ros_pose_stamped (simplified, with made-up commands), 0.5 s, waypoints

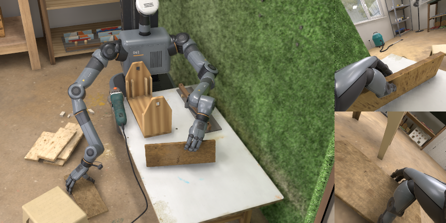R 549 -475 15, 2 0 -100, 33 -94 1, 96, tips 18 -30 114, 29 110 120, 6 108 124, -18 106 121. L 797 48 414, 4 -38 -92, -95 29 -16, 10, tips 17 -31 124, 25 -58 124, 6 -57 124, -13 -56 121. Base. Camera 2218 -427 1711, -78 20 -59, 24 97 1
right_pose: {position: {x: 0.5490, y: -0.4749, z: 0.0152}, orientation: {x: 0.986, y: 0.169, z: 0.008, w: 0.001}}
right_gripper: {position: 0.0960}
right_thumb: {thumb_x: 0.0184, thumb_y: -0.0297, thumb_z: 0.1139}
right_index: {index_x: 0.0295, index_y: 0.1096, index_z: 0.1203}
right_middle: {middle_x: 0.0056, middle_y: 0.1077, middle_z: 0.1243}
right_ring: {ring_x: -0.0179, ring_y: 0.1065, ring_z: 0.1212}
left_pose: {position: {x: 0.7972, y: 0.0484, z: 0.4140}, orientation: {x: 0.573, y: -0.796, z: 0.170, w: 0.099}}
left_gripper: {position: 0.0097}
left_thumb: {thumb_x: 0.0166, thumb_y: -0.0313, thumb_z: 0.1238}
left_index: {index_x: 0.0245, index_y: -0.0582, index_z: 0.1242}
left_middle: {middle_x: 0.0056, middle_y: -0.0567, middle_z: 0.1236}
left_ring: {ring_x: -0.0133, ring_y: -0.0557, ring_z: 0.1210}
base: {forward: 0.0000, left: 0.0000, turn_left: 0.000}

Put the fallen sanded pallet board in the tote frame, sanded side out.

right_pose: {position: {x: 0.5219, y: -0.4999, z: 0.0113}, orientation: {x: 0.981, y: 0.195, z: 0.004, w: 0.004}}
right_gripper: {position: 0.0816}
right_thumb: {thumb_x: 0.0115, thumb_y: -0.0038, thumb_z: 0.1238}
right_index: {index_x: 0.0314, index_y: 0.0968, index_z: 0.1233}
right_middle: {middle_x: 0.0056, middle_y: 0.0918, middle_z: 0.1263}
right_ring: {ring_x: -0.0191, ring_y: 0.1015, ring_z: 0.1227}
left_pose: {position: {x: 0.7970, y: 0.0489, z: 0.4147}, orientation: {x: 0.573, y: -0.796, z: 0.170, w: 0.099}}
left_gripper: {position: 0.0000}
left_thumb: {thumb_x: 0.0206, thumb_y: -0.0672, thumb_z: 0.1079}
left_index: {index_x: 0.0235, index_y: -0.0411, index_z: 0.1171}
left_middle: {middle_x: 0.0056, middle_y: -0.0436, middle_z: 0.1165}
left_ring: {ring_x: -0.0143, ring_y: -0.0526, ring_z: 0.1200}
